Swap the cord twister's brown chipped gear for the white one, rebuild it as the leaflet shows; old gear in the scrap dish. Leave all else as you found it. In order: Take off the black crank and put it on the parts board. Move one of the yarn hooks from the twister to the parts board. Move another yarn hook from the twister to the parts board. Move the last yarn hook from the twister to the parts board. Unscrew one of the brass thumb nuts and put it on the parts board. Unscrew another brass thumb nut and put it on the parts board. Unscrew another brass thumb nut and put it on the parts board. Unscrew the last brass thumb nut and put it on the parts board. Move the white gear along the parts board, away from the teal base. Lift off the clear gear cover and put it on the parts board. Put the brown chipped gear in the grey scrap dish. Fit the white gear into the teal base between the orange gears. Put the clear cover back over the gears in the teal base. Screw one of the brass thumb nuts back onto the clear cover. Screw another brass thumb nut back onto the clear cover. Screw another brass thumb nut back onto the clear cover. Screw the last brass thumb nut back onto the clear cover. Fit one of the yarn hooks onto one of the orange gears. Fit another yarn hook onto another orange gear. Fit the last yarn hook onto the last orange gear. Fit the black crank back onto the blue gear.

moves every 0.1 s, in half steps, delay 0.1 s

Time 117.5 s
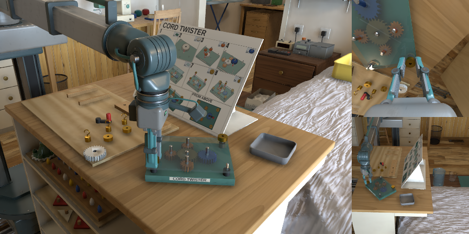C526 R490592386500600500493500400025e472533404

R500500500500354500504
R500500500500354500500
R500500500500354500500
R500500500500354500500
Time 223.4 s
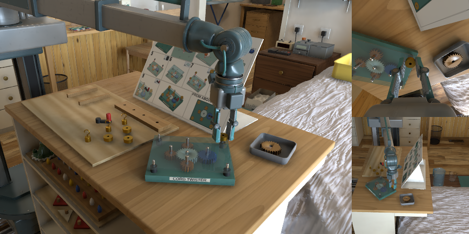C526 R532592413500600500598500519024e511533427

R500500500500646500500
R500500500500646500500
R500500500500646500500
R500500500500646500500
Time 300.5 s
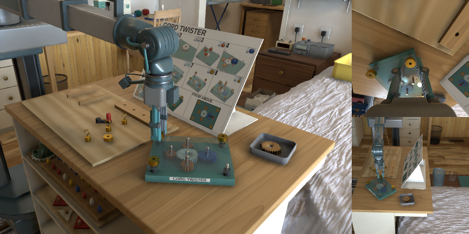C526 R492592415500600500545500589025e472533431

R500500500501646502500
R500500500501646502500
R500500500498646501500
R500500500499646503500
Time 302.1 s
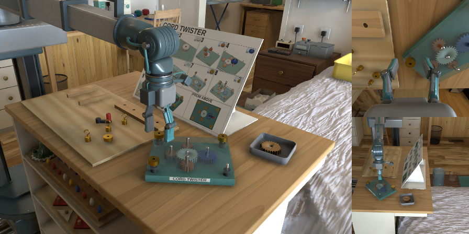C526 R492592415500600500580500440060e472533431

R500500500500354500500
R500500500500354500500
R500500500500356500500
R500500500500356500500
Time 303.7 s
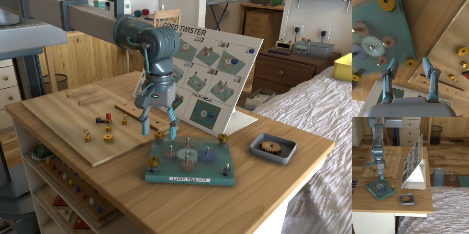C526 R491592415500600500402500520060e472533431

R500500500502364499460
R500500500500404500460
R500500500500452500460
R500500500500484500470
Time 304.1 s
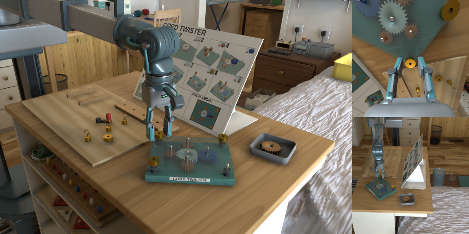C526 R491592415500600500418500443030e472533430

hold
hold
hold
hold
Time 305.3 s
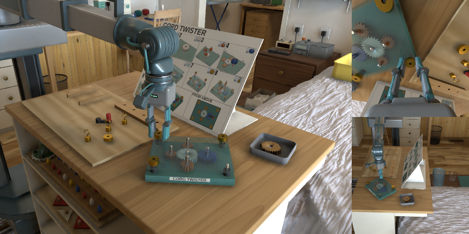C526 R491592415500600500410500544024e472533431

R500500500500642500500
R500500500500644500500
R500500500500644500500
R500500500500644500500
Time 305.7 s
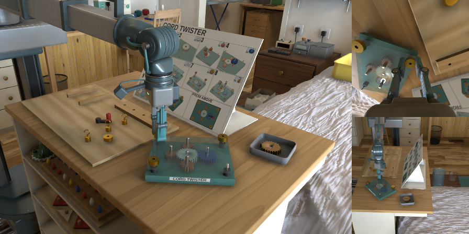C526 R491592415500600500476500597024e472533431

R500500500500642500500
R500500500500642500500
R500500500500644500500
R500500500501644502500
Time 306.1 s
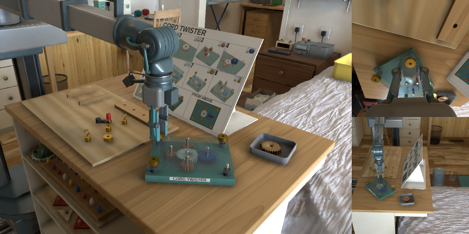C526 R491592415500600500560500580024e472533431

R500500500501644502500
R500500500499644503500
R500500500498644501500
R500500500498640501500
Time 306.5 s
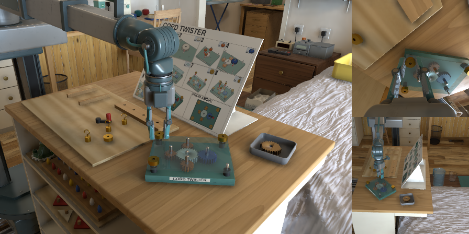C526 R492592415500600501600500504024e472533430

R500500500500624500500
R500500500500606500500
R500500500500580500500
R500500500500560500500
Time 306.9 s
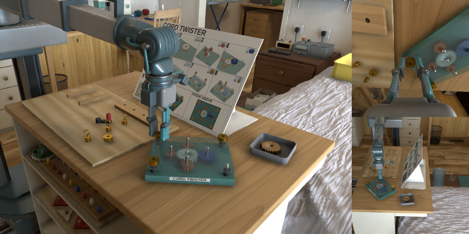C526 R491592415500600500574500433023e472533431

R500500500500540500500
R500500500500526500500
R500500500500514500500
hold
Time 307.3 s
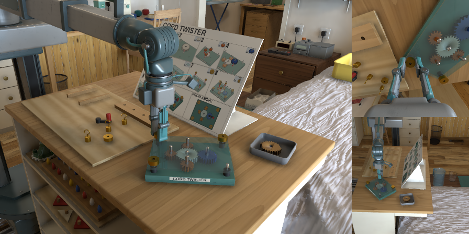C526 R491592415500600500551500414023e472533430

hold
hold
R500500500500514500500
R500500500500524500500
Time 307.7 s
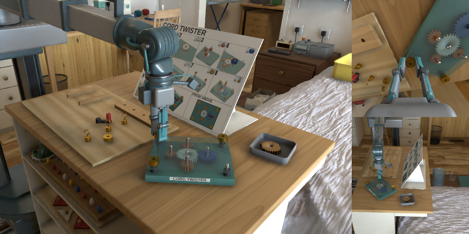C526 R491592415500600500549500413023e472533430

R500500500500526500500
R500500500500522500500
hold
hold
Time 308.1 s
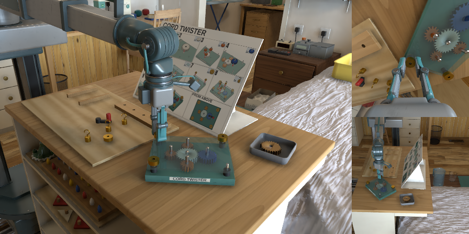C526 R492592415500600500537500407023e472533431

hold
hold
R500500500500502500515
hold
hold
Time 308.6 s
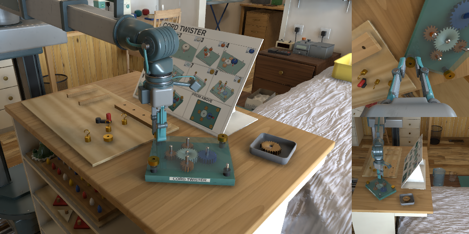C526 R492592415500600500535500406024e472533431

hold
hold
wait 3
R496478501500492500500
R488456502500480500500
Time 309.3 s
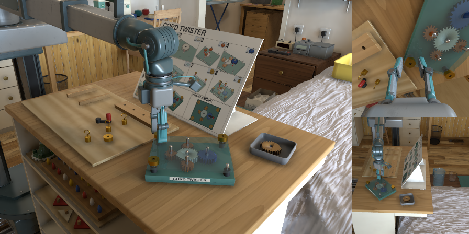C526 R492592415500600500534500406038e472533431

R468452507500446500500
R449466512500414500500
R435486514500390500500
R431500516500382500500
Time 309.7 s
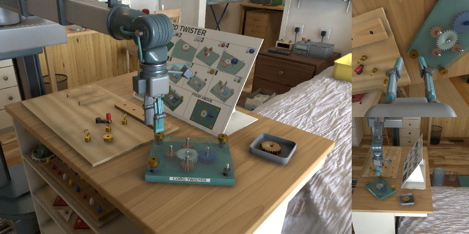C526 R487585416500600500559500419038e468527432

R429506516500380500500
R431508516500380500500
R429508516500380500500
R431508516500380500500
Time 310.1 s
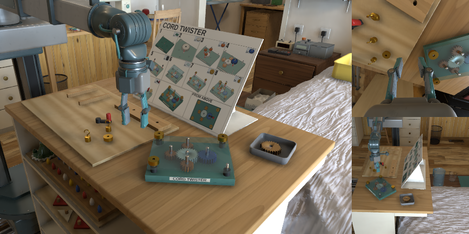C526 R474586419500600500598500480038e456527435

R431508516500380500500
R435506514500384500500
R443506514500402500500
R457504509498426501500
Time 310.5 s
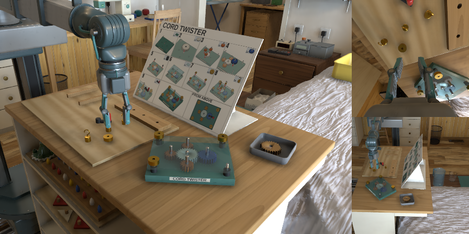C526 R462587422500600500586500550038e444528439

R475504507498456501500
hold
R498500501501494502500
R500500500
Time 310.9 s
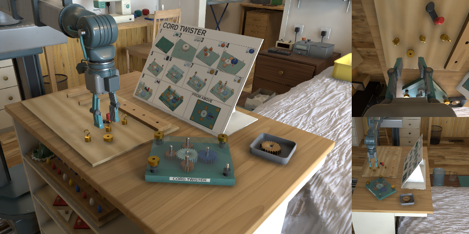C526 R456588423500600499565500576038e438529441

hold
R500502500500502500500
R500516500500508500500
R500532500500512500500
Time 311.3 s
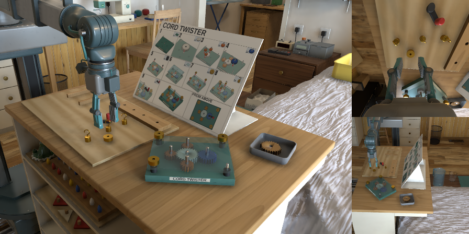C526 R456588423500600500564500577038e439529441

R500548500500510500500
R500554500500506500500
R500546500
R500536500
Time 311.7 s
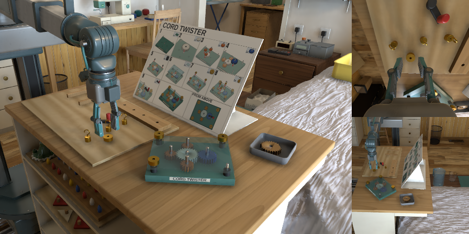C526 R456595423500600500569500573038e439535440

R500520500
R500510500
hold
hold
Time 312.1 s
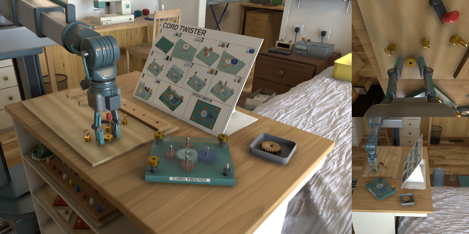C526 R456600423500600500569500573038e439539440

R500500500500500500462
hold
hold
hold
hold
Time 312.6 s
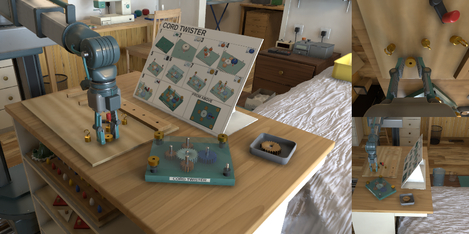C526 R456600423500600500569500573032e439539440

hold
hold
hold
hold
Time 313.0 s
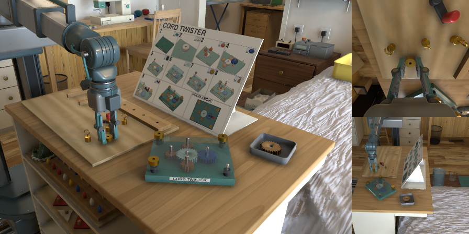C526 R456600423500600500569500573025e439539440

hold
R500474500
R504446499500496500500
R525422487500472500500
R550420474500440500500
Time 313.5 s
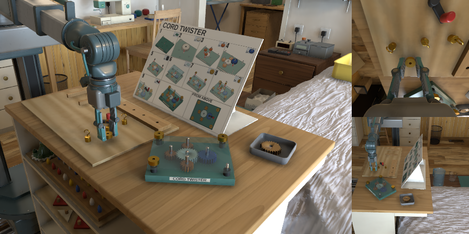C526 R457596423500600500568500573025e439536440

R583444458500406500500
R602472447500382500500
R615490440500370500500
R616496438500364500500
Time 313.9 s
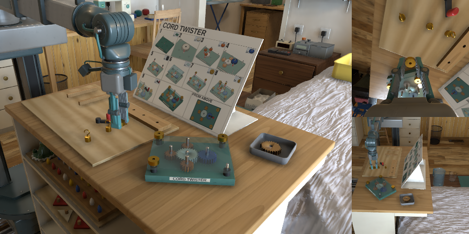C526 R466585418500600500535500594025e451527434

R617498440500364500500
R617498440499364498500
R618498439499364498500
R618498437499362498500
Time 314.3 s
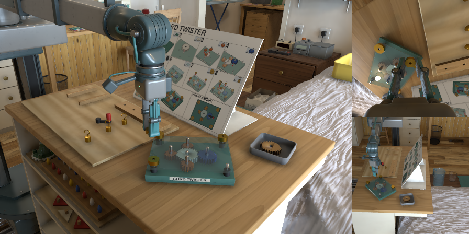C526 R490585406500600500445500584025e471526422

R618498439500362500500
R617498440500364500500
R617496440500364500500
R613496441499368498500
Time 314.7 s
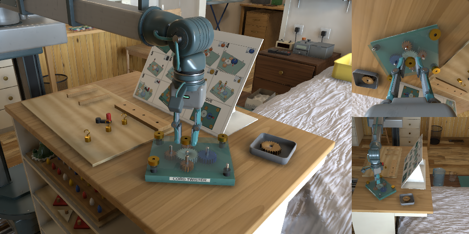C526 R508584396500600500403500525025e492526411

R596496449499388498500
R575498461500412500500
R544498476500446500500
hold
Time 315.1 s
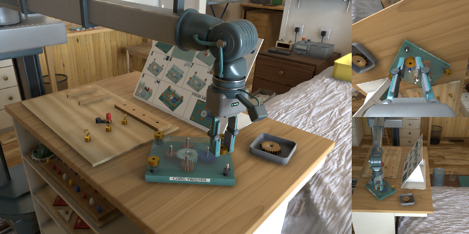C526 R529584385500600500415500447025e509526401

hold
hold
hold
R501518502
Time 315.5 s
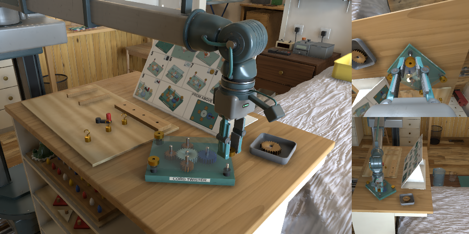C526 R531584384500600500422500437025e512526400

R499536503
R499544503
R500536500
R500522500
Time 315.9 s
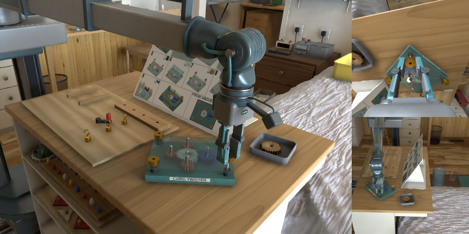C526 R531588384500600500422500438025e512530400

hold
hold
hold
hold
R500502500500550500500
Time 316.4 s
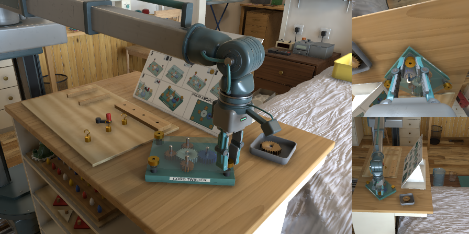C526 R531591384500600500422500438025e512532400

R500502500500600500500
R500502500500634500500
R500502500500642500500
R500502500500646500500
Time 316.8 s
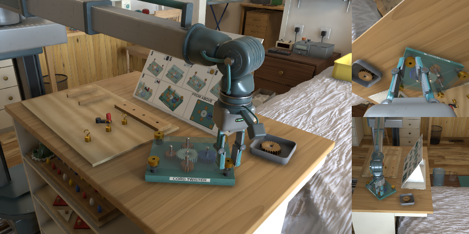C526 R531591384500600500402500480025e512532400

R500502500500646500504
R500502500500646500500
R500502500500646500500
R500502500500646500500
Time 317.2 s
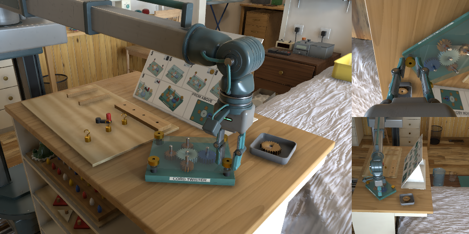C526 R531591384500600500423500564025e512532400

R500502500500646500500
R498502501500646500500
R498502501500646500500
R498502501500646500500
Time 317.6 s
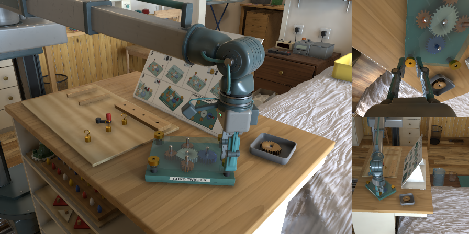C526 R531591384500600500502500600025e512533400

R498502501500646500500
R498502501501646502500
R499502503501646502500
R499502503500646500500
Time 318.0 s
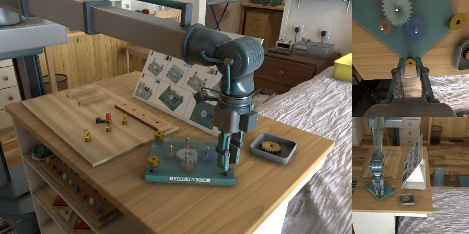C526 R531591384500600500580500561025e511533400

R499502503500646500500
R499502503500644500500
R501502502502644499500
R501502502502646499500
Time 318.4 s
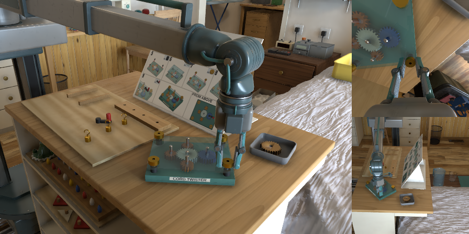C526 R531591384500600500597500476025e511533400

R501502502500646500500
R501502502500646500500
R501502502500630500535
R501502502500546500500
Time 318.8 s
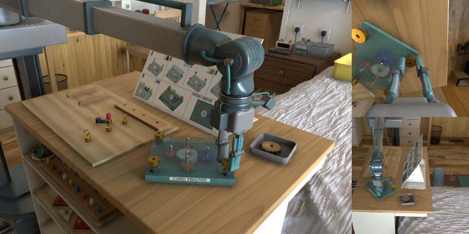C526 R531591384500600500542500409025e511533400

R500502500500452500500
R499498498500386500500
R499498498500362500500
R500498500500356500500
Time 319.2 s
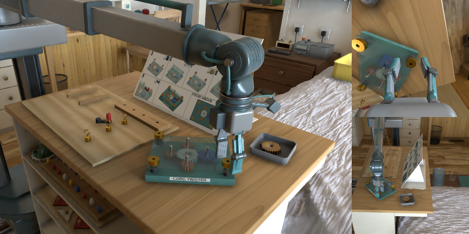C526 R531592384500600500546500411058e511533400

R500500500500354500500
R500500500500354500500
R500500500500354500500
R500500500500354500500
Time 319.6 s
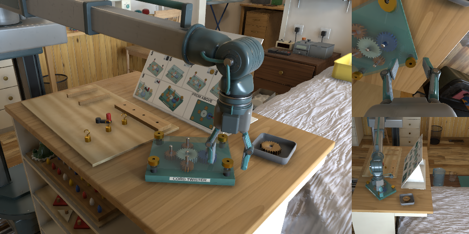C526 R531591384500600500598500480060e511533400

R500500500500354500500
R500500500500354500500
R502500499500354500500
R502500499500354500500
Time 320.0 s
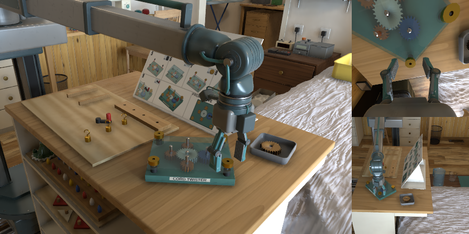C526 R531591384500600500577500564060e511533400

R500500500500354500500
R500500500500354500500
R500500500498356501500
R500500500498356501500
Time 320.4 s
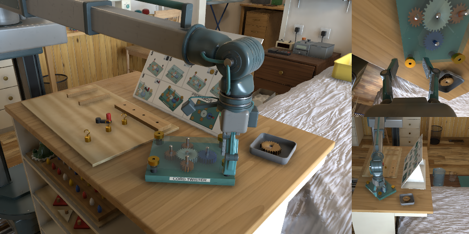C526 R531591384500600500497500600060e511533400

R500500500500354500500
R500500500500354500500
R500500500500354500500
R500500500500354500500
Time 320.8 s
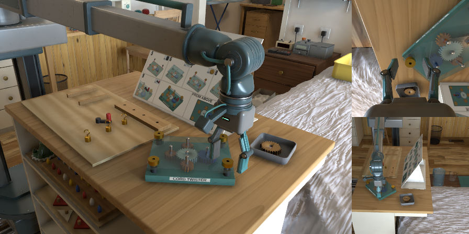C526 R531591384500600500420500560060e512533400

R500500500500354500460
R500500500500354500460
R500500500500364500460
R500500500500404500500
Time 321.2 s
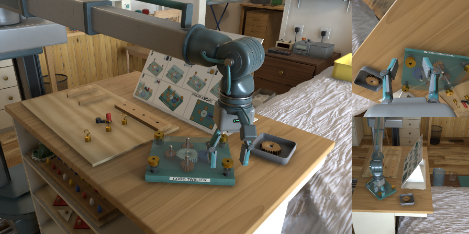C526 R531591384500600500403500475059e512533400

R500500500500452500460
R500500500500484500460
R500500500500498500500
hold
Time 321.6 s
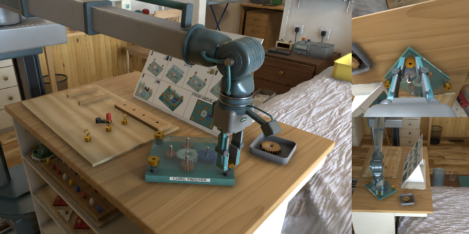C526 R531591384500600500422500438024e512533400

hold
hold
R500500500500550500500
R500500500500600500500
